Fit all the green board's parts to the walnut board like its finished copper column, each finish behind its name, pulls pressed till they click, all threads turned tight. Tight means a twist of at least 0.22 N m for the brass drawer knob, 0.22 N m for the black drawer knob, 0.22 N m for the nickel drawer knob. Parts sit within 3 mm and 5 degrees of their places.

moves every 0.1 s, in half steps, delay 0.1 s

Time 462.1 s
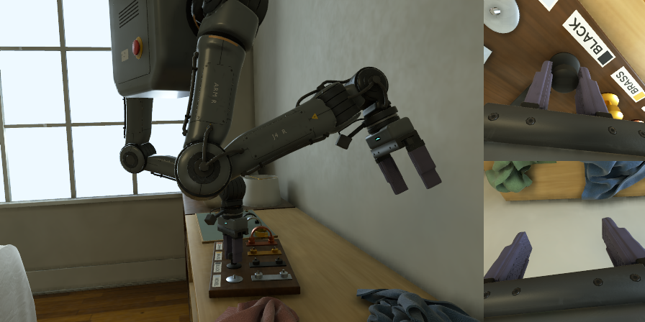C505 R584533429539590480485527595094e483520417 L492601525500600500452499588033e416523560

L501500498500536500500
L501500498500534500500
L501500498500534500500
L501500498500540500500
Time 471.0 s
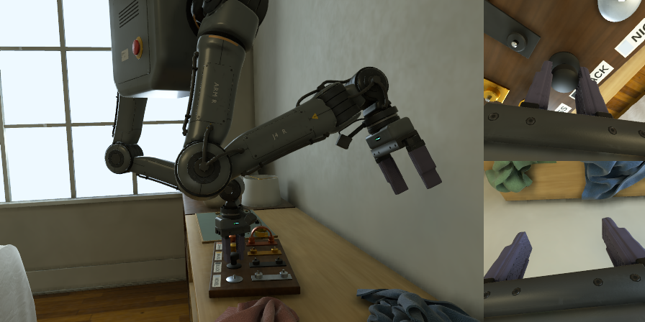C505 R584533429539590480485527595094e483520417 L492601525500600500404500474033e408523549

L500500500502604501500e520502529
L500500500500604500500
L500500500500604500500
L501500498500604500500
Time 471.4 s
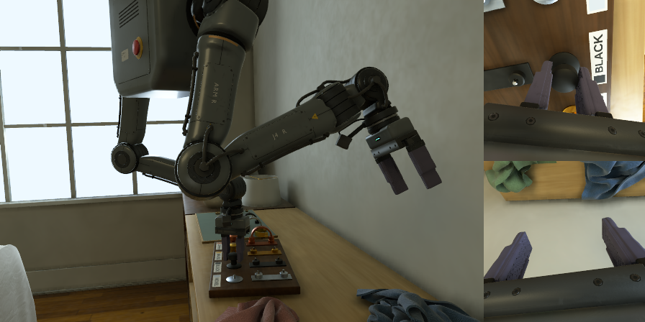C505 R584533429539590480485527595094e483520417 L492601525500600500415500552033e412523555

L501500498500602500500e534500534
L501500498500604500500
L501500498501604498500
L501500498501604498500
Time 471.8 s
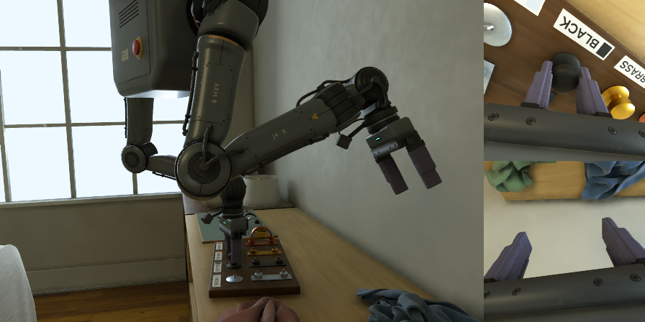C505 R584533429539590480485527595094e483520417 L492601525500600500479500598033e420523563

L503498497500604500500
L503498497500604500500e557486550
L503498497501602498500
L503498497500602500500
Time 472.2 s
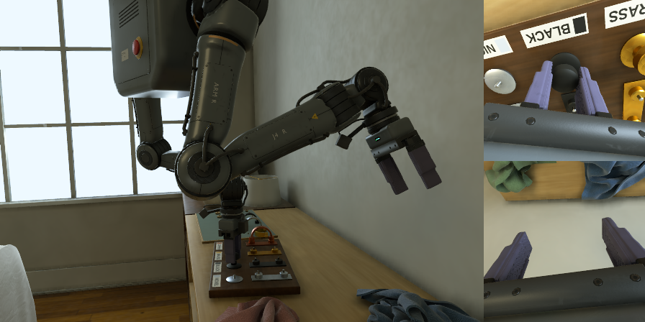C505 R584533429539590480485527595094e483520417 L492601525500600500556500583033e431520574

L503498497500604500500
L501498496500604500500
L501498496498604499500
L501498496498604499500
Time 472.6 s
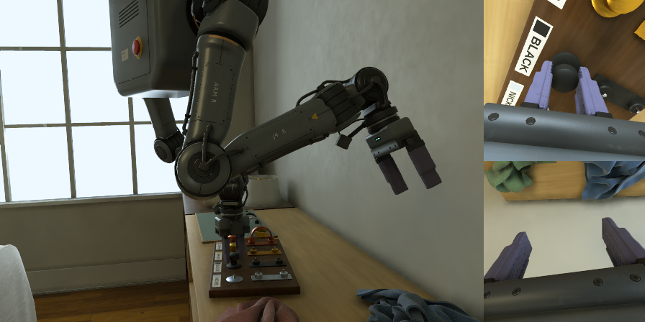C505 R584533429539590480485527595094e483520417 L492601526500600500599500517033e443515582

L501498496500604500500
L501498496500604500500
L501498496500604500500
L499498494500604500500
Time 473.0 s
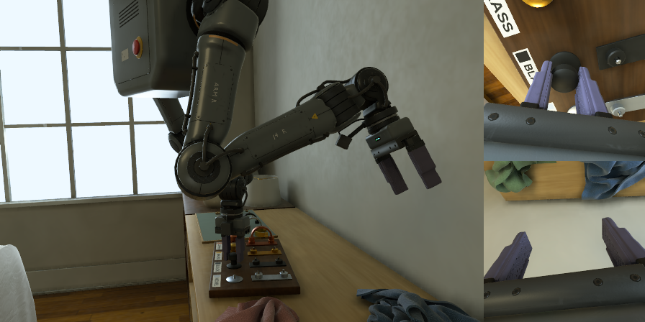C505 R584533429539590480485527595094e483520417 L492601525500600500580500440033e454508587

L498498496500604500500
L498498496500604500500
L498498496500604500500
L498498496499604502511
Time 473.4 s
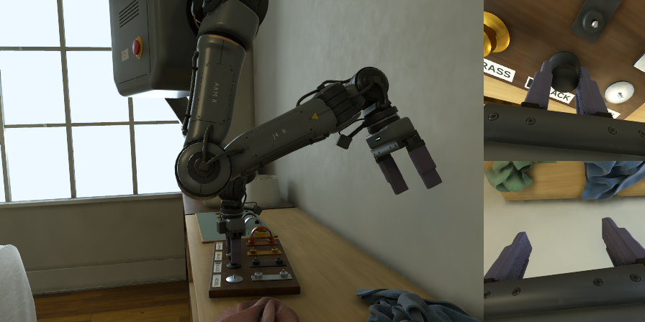C505 R584533429539590480485527595094e483520417 L492601525500600500512500401033e465502590

L498498496499604502500e557462500
L498498499500596500500
L498498499500558500500
L498498499500518500500
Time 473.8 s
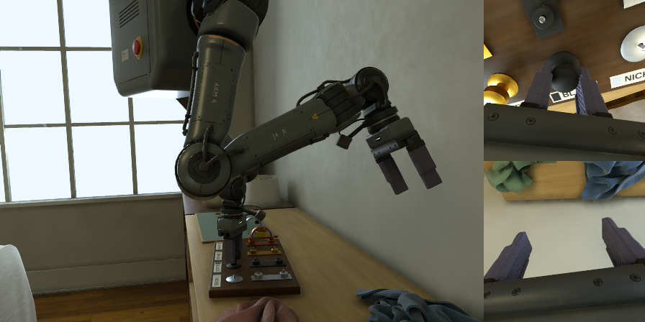C505 R584533429539590480485527595094e483520417 L492601525500600500443500418040e475495589

L500500500500502500500
hold
hold
hold
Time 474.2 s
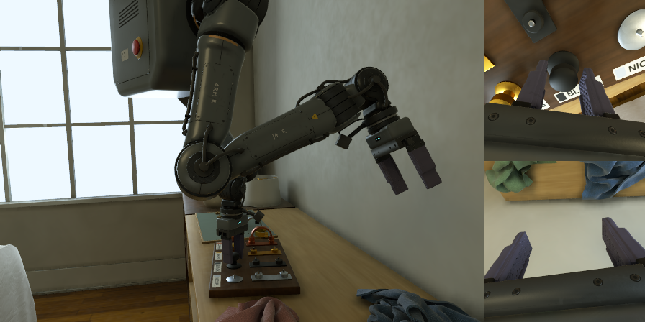C505 R584533428539590480485527595094e483520417 L492601525500600500440500420044e475495589

hold
L500498500500454500500
L500498500500408500500
L499502502500396500500
L500502500500394500500
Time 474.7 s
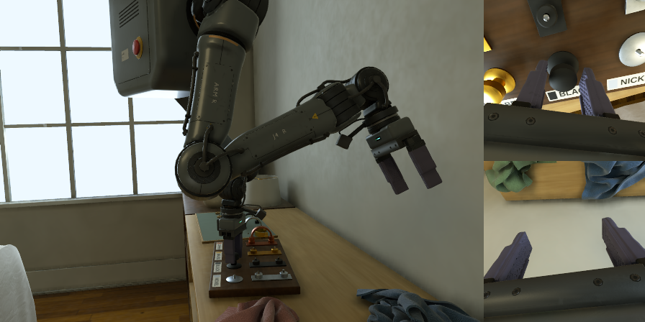C505 R584533429539590480485527595094e483520417 L492601525500600499481499402044e467500590

L501500498500394500500
L500500500500394500500
L500500500500394500500
L502500501500394500500
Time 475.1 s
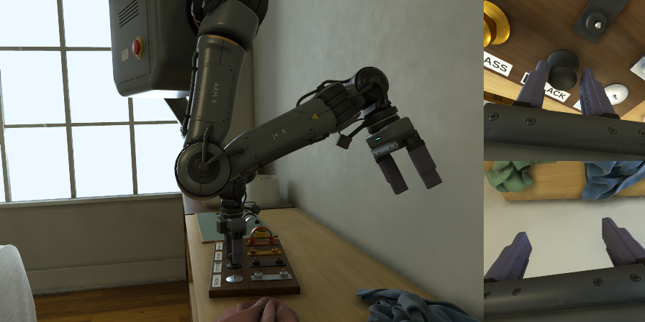C505 R584533428539590480485527595094e483520417 L492601525500600499559499419044e455507588

L500500500500394500500
L500502500502394501500
L500502500502394501500
L500500500501394498500
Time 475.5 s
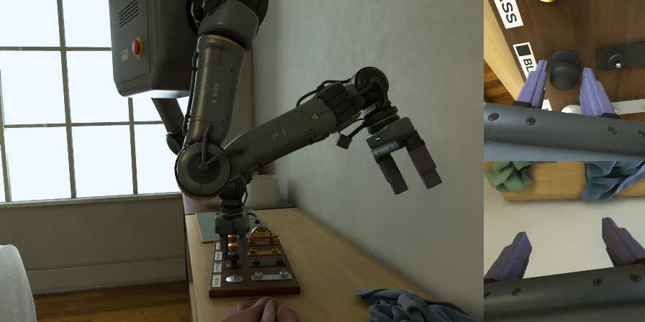C505 R584533429539590480485527595094e483520417 L492601525500600500599500488044e444514583

L500500500501394498500
L500500500500396500500
L501500498500394500500
L500500500500394500500e451518459
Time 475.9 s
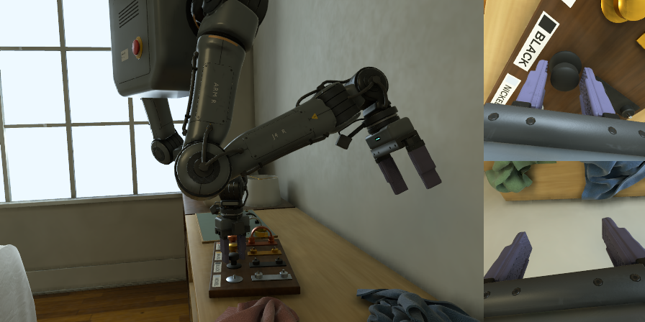C505 R584533428539590480485527595094e483520417 L492601525500600500576500565044e432520574

L498500499501394498500
L500498500501394498500
L500500500500396500500
L500500500500396500500
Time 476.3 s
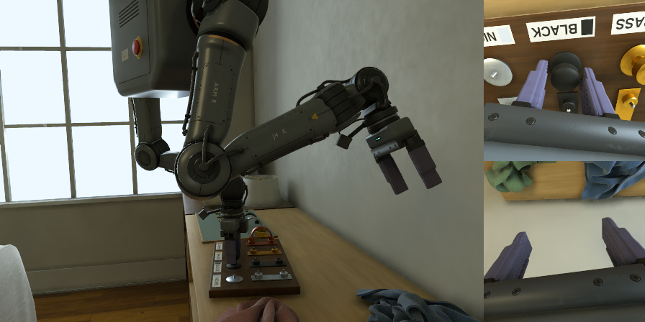C505 R584533429539590480485527595094e483520417 L492601525500600500504500600044e421523563

L500500500501394498500
L500500500501396498500
L501498498501396498500
L503498500501394498500
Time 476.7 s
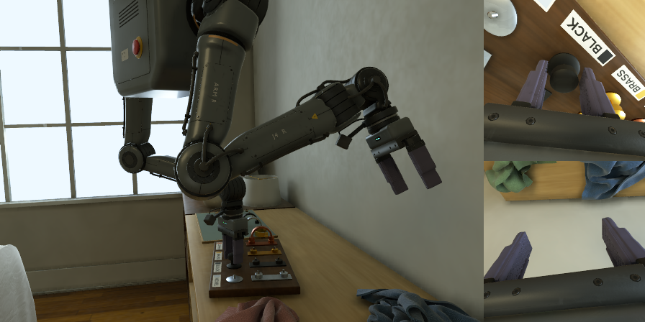C505 R584533429539590480485527595094e483520417 L492601525499600500430499571044e412523555

L500500500500394500500
L500500500500396500500e486500483
L501500498501396498500
L502500501501396498500
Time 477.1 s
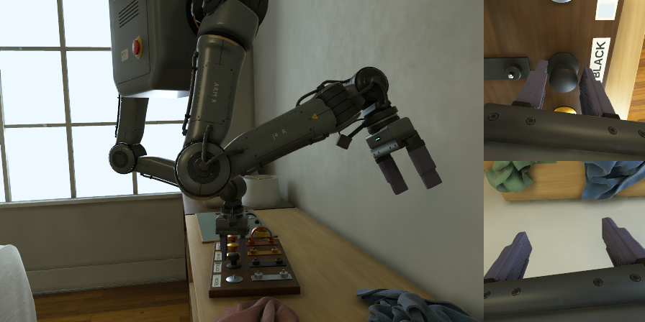C505 R584533428539590480485527595094e483520417 L492601525499600500400499496044e409523550

L498500499500394500500
L498500499500394500460
L501500498501394498460
L502500501503404500460
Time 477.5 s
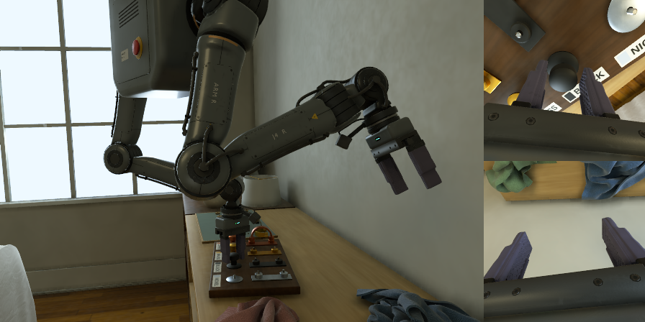C505 R584533428539590480485527595094e483520417 L492601525499600499435499424044e407523543

L500500500502442501500
L498500499500480500466
L498500499500498500500
hold
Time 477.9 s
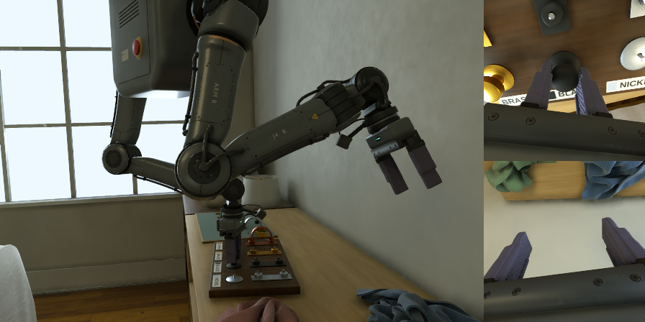C505 R584533429539590480485527595094e483520417 L492601525500600499468499405033e407523541

hold
hold
L498500499500546500500
L498500499500592500500
L498500499500604500500
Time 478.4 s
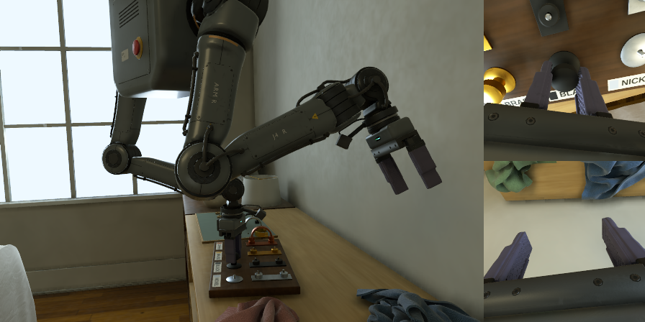C505 R584533429539590480485527595094e483520417 L492601525500600499446499416033e407523544

L498500499500606500500
L498500499500606500500
L498500499500604500500
L500500500500604500500
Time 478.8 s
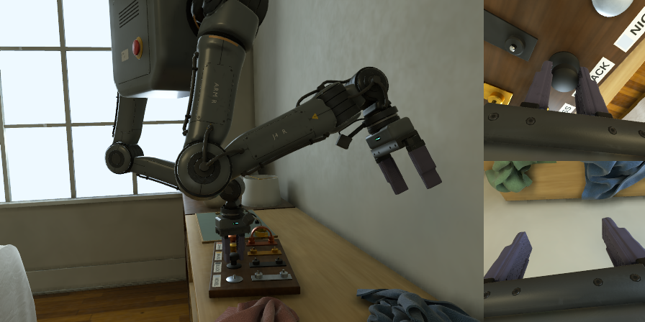C505 R584533429539590480485527595094e483520417 L492601525499600500402499482033e408523549

L500500500500604500500
L501500498500602500500
L501500498500604500500e524500533
L501498498500604500500
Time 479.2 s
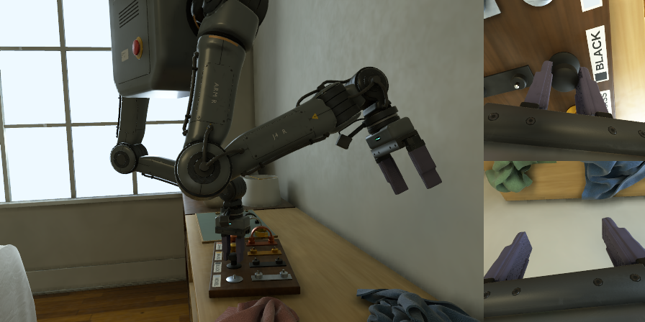C505 R584533429539590480485527595094e483520417 L492601525499600500419499559033e412523555

L501498498500604500500
L501498498501604498500
L501498498501604498500
L501498498500602500500e548494545
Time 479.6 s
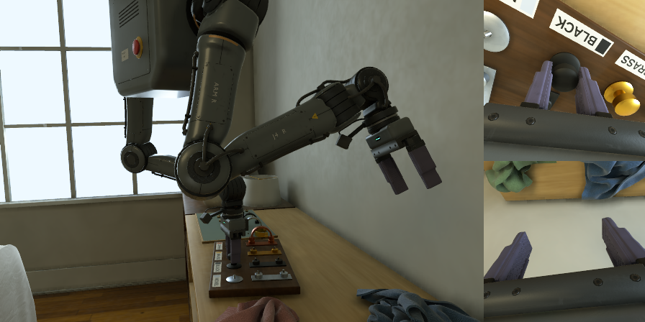C505 R584533429539590480485527595094e483520417 L492601525500600501487499599033e419523562

L501498498500604500500
L503498497500604500500
L503498497500604500500
L503498497500604500500
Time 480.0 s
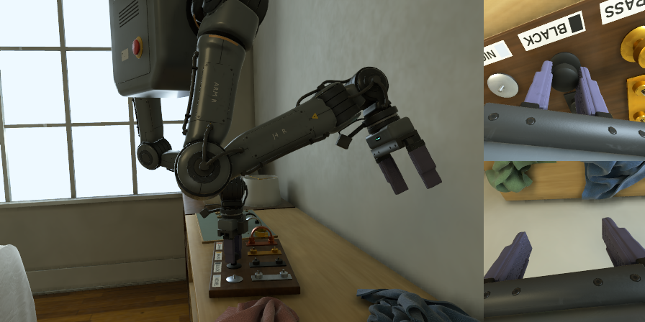C505 R584533429539590480485527595094e483520417 L492601525500600501563499578033e431520573

L503498497500604500500
L501498496500602500500
L501498496500602500500
L501498496500604500500
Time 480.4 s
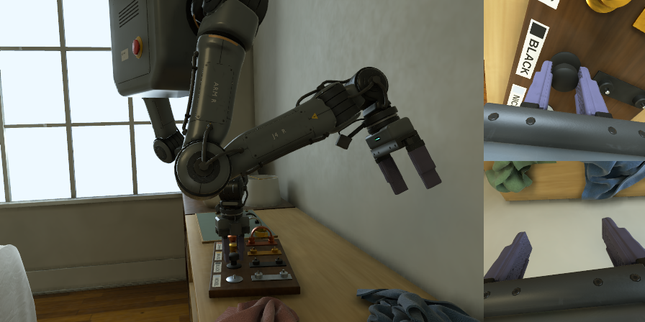C505 R584533429539590480485527595094e483520417 L492601525500600500600500509033e442515582

L501498496500604500500
L501498496500604500500
L501498496500604500500
L500498497499604502500
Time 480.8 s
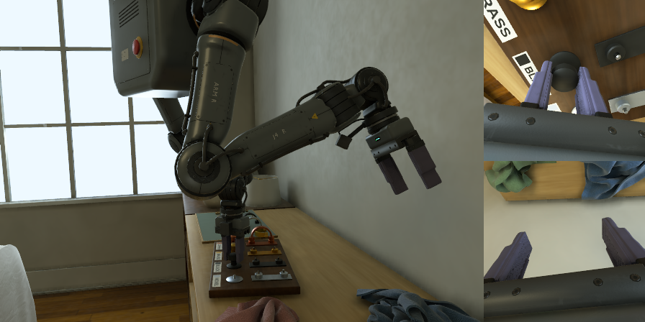C505 R584533429539590480485527595094e483520417 L492601525501600500575500434033e454508587

L500498497499604502500
L500498497500604500500
L500498497500604500511
L500498497500604500500
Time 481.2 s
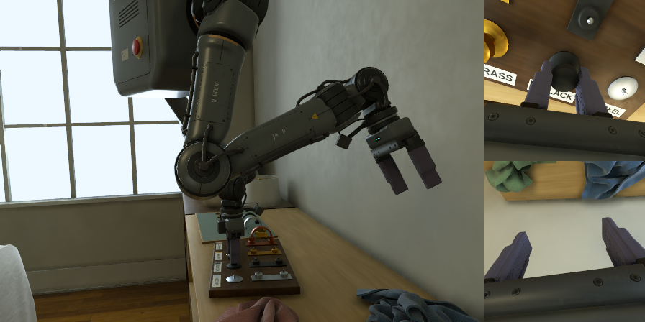C505 R584533429539590480485527595094e483520417 L492601525500600500504500400033e465502590

L500498497500596500500
L500498497500558500500
L500498500500520500500
hold
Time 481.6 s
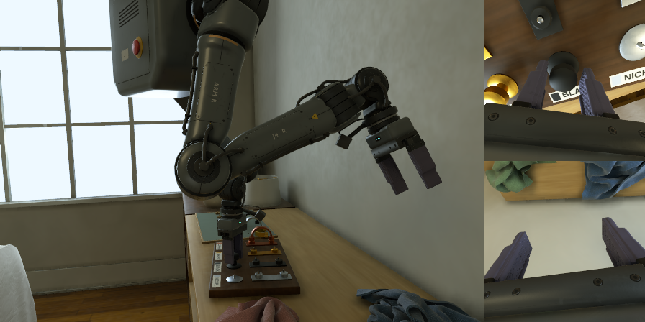C505 R584533428539590480485527595094e483520417 L492601525500600499450499414044e471497590

hold
hold
hold
hold
L500500500500454500500
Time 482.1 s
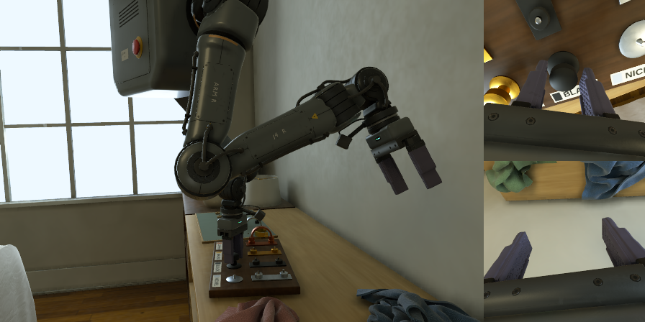C505 R584533428539590480485527595094e483520417 L492601525500600499449499414044e471497590

L500500500500408500500
L497500500500392500500
L500500500500392500500e455530494
L500500500500394500500
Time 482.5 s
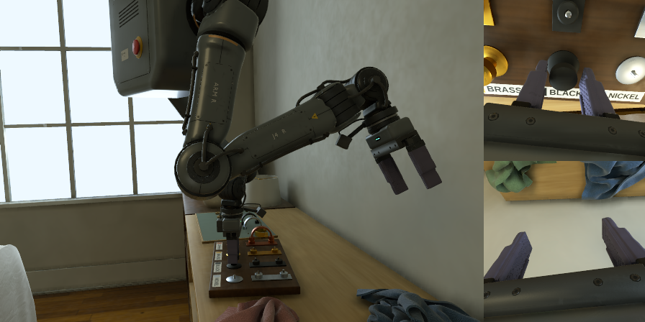C505 R584533429539590480485527595094e483520417 L492601525500600499514499401044e461504589

L503500500500394500500
L500502500500392500500
L500502500500394500500
L499500502502394501500
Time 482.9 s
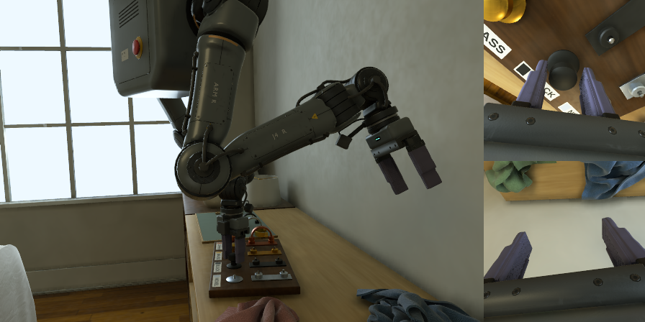C505 R584533429539590480485527595094e483520417 L492601525501600499582499443044e450511586

L500500500502392501500
L501500498500394500500
L500500500501394498500
L500500500501392498500
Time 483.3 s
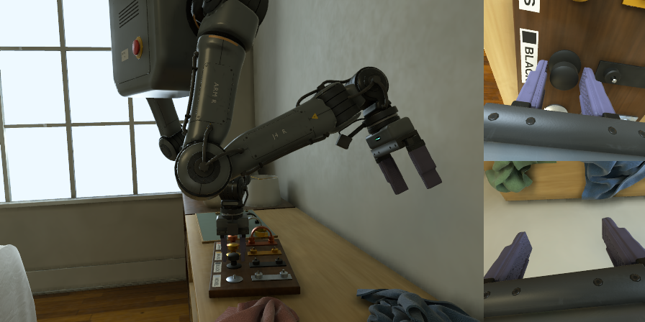C505 R584533428539590480485527595094e483520417 L492601525500600500598500522044e438517579

L500500497500394500500
L500500500500394500500
L500500500500394500500
L500500500501394498500
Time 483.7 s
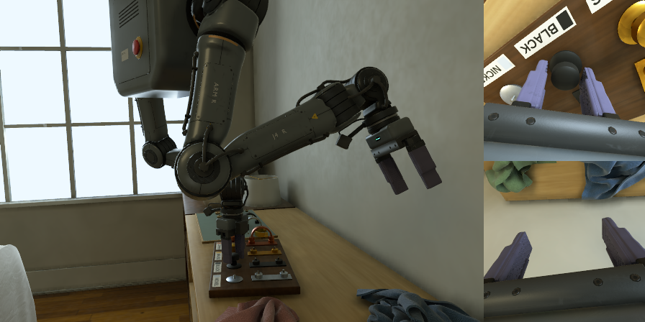C505 R584533428539590480485527595094e483520417 L492601525500600500549500587044e426522568

L500500500501394498500
L500498500500394500500e460504464
L500498500500394500500
L503500500501394498500
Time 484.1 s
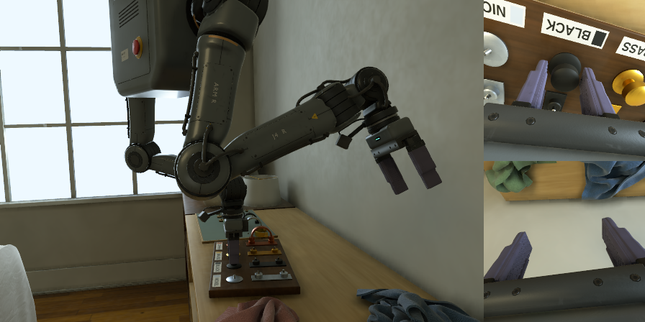C505 R584533428539590480485527595094e482520417 L492601525499600500469499595044e416523558

L501500498501394498500
L500500500501396498500
L500500500501396498500
L500500500501394498500
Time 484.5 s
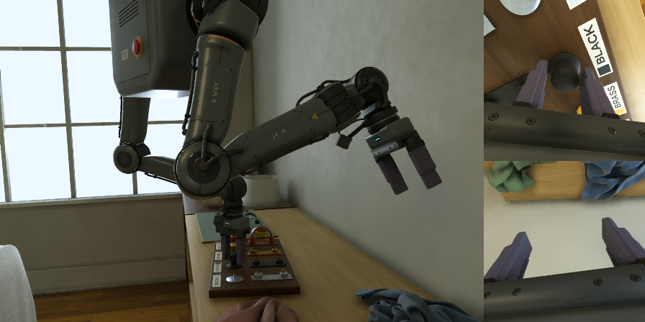C505 R584533428539590480485527595094e483520417 L492601525499600500409499542044e410523552

L500498500500394500500
L501498498500394500500
L501500498501394498500e494500485
L500500500501394498500
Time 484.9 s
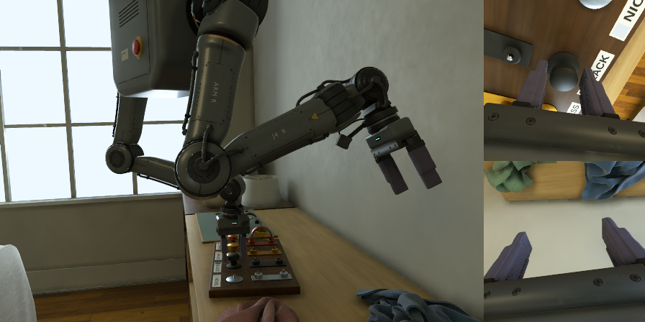C505 R584533428539590480485527595094e483520417 L492601525499600499408499461044e407523546

L500500503500394500460
L500500500500394500460
L501500498502402501460
L500500500503442500500
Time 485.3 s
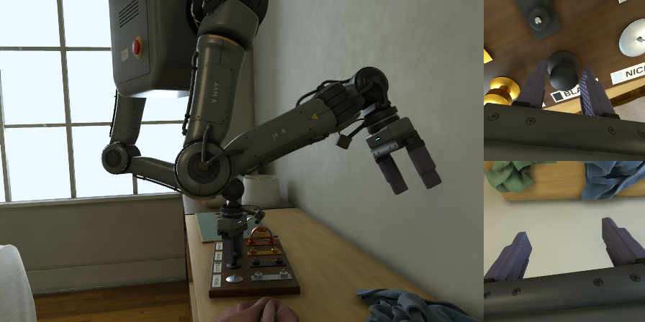C505 R584533428539590480485527595094e483520417 L492601525500600499466499406044e408523539

L500500500503482500500
L499502502500498500462
hold
hold
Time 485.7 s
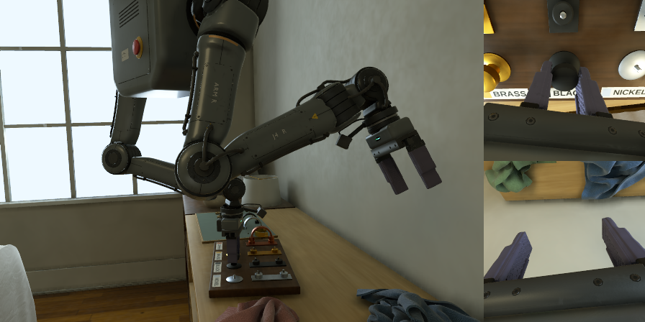C505 R584533429539590480485527595094e483520417 L492601525500600500483500401033e408523539

hold
L498502499499546502500
L498502499499590502500
L498500499500604500500
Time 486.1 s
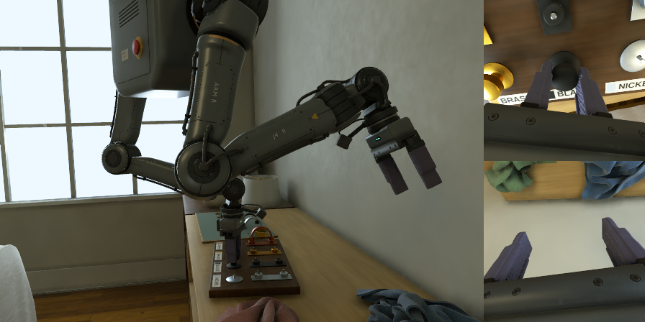C505 R584533429539590480485527595094e483520417 L492601525500600500452500412033e407523542

L498500499500604500500
L498500499500604500500
L498500499500604500500
L500500500500604500500
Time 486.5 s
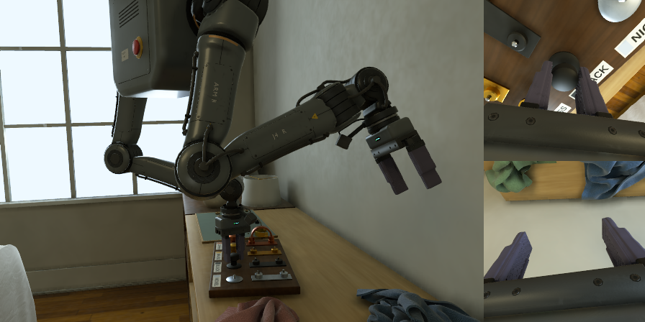C505 R584533429539590480485527595094e483520417 L492601525500600500404500473033e407523547

L500500500500604500500
L500500500500604500500
L500500500500602500500
L500500500500602500500
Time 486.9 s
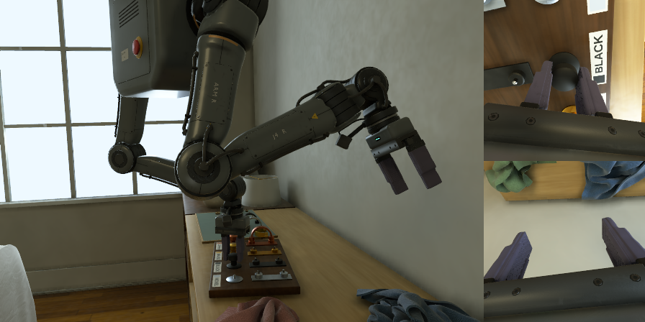C505 R584533429539590480485527595094e483520417 L492601525499600500414500551033e410523552

L501500498500602500500
L501500498501602498500e530502535
L501500498501600498500
L501500498500600500500
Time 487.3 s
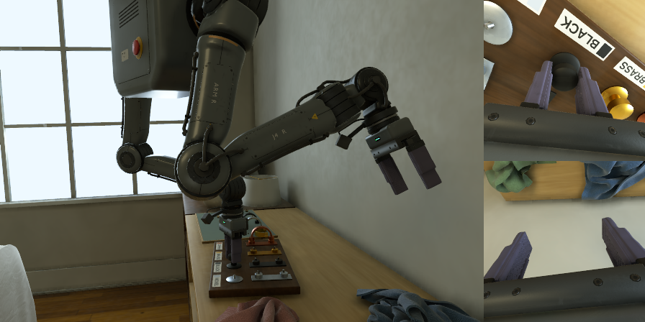C505 R584533429539590480485527595094e483520417 L492601525500600500476500597033e415523558

L501500498500602500500
L503500497500604500500e549492548
L503500497500602500500
L503500497500602500500
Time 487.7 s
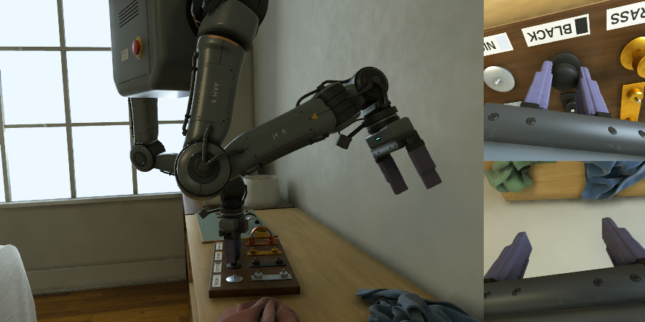C505 R584533429539590480485527595094e483520417 L492601525500600500552500585033e425522568

L503500497500602500500
L503500497500600500500
L501500496498602499500
L501500496498604499500
